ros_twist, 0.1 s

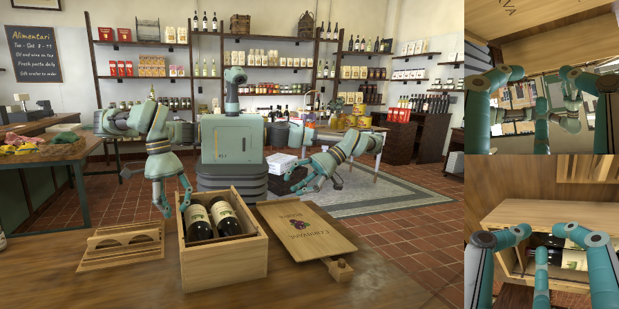R 567 -155 977, 12 17 -98, -96 29 -7, 31, tips 0 -23 147, 21 12 147, -20 12 147. L 405 201 973, 14 -81 -57, 91 32 -24, 50, tips 0 33 146, 29 -16 147, -28 -16 147. Base. Camera 1143 0 1282, -96 0 -27, 0 100 0

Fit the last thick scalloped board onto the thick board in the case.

right_twist: {linear: {x: -0.069, y: -0.207, z: -0.068}, angular: {x: -0.14, y: -0.11, z: 0.57}}
right_gripper: {position: 0.031}
right_thumb: {thumb_x: 0.000, thumb_y: 0.000, thumb_z: 0.000}
right_index: {index_x: 0.000, index_y: 0.000, index_z: 0.000}
right_middle: {middle_x: 0.000, middle_y: 0.000, middle_z: 0.000}
left_twist: {linear: {x: 0.000, y: 0.000, z: 0.000}, angular: {x: 0.00, y: 0.00, z: 0.00}}
left_gripper: {position: 0.050}
left_thumb: {thumb_x: 0.000, thumb_y: 0.000, thumb_z: 0.000}
left_index: {index_x: 0.000, index_y: 0.000, index_z: 0.000}
left_middle: {middle_x: 0.000, middle_y: 0.000, middle_z: 0.000}
cmd_vel: {linear: {x: 0.000, y: 0.000}, angular: {z: 0.00}}
